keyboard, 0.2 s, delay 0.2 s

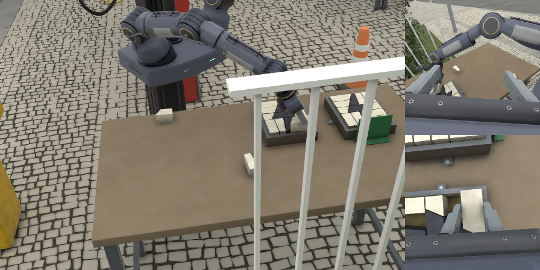R 287 962 1315, 47 88 6, 13 0 -99, 37. L 128 619 1676, -38 28 -88, -87 22 44, 110. Base. Camera 1052, -4 61 79, 100 7 0

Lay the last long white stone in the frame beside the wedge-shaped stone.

R> f9 w1 x37
